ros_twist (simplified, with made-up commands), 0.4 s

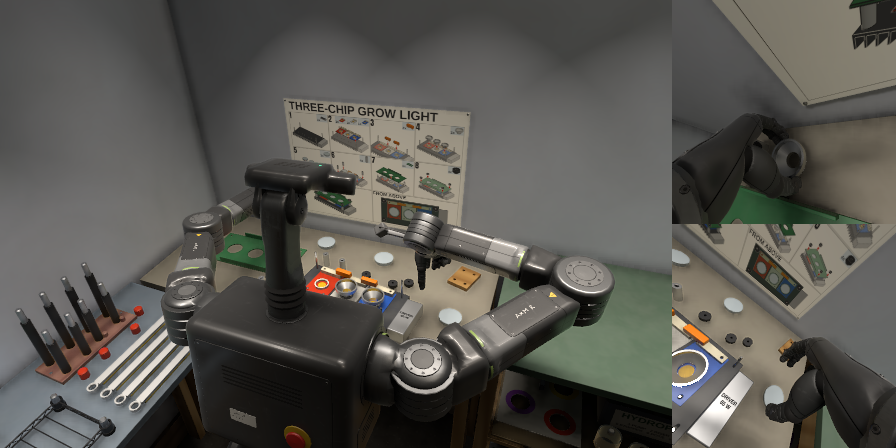R 483 -128 153, 0 0 -100, 100 -2 0, 67, tips 15 6 124, 24 87 126, 6 87 125, -10 40 66, -21 39 60. L 726 446 33, 0 0 -100, -88 -48 0, 59, tips 15 -10 124, 24 -84 126, 6 -82 125, -10 -40 66, -22 -39 59. Base. Camera -409 -324 896, 76 37 -54, 39 -92 -7

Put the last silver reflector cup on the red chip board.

right_twist: {linear: {x: 0.000, y: 0.000, z: 0.000}, angular: {x: 0.00, y: 0.00, z: 0.00}}
right_gripper: {position: 0.067}
right_thumb: {thumb_x: 0.000, thumb_y: 0.000, thumb_z: 0.000}
right_index: {index_x: 0.000, index_y: 0.000, index_z: 0.000}
right_middle: {middle_x: 0.000, middle_y: 0.000, middle_z: 0.000}
right_ring: {ring_x: 0.000, ring_y: 0.000, ring_z: 0.000}
right_little: {little_x: 0.000, little_y: 0.000, little_z: 0.000}
left_twist: {linear: {x: -0.003, y: -0.002, z: 0.020}, angular: {x: 0.00, y: 0.00, z: 0.00}}
left_gripper: {position: 0.057}
left_thumb: {thumb_x: 0.000, thumb_y: 0.000, thumb_z: 0.000}
left_index: {index_x: -0.001, index_y: 0.009, index_z: -0.002}
left_middle: {middle_x: 0.000, middle_y: 0.000, middle_z: 0.000}
left_ring: {ring_x: 0.000, ring_y: 0.000, ring_z: 0.000}
left_little: {little_x: 0.000, little_y: 0.000, little_z: 0.000}
cmd_vel: {linear: {x: 0.000, y: 0.000}, angular: {z: 0.000}}
